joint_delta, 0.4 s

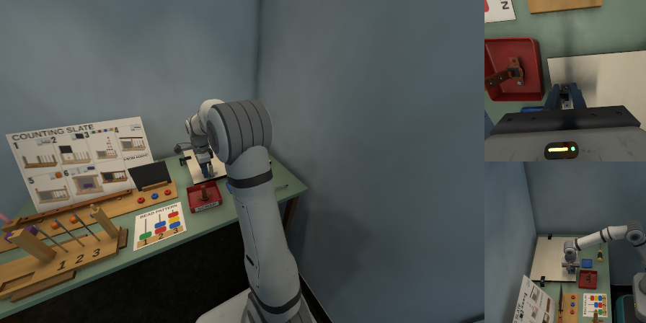R joints -3 22 94 0 65 92, 590 27 48, -1 0 -100, 100 2 -1, 23. Torso joints 227. Base. Camera 3 113 515, 74 -34 -58, -42 -91 0

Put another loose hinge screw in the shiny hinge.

R500497493500510500506 B500500500
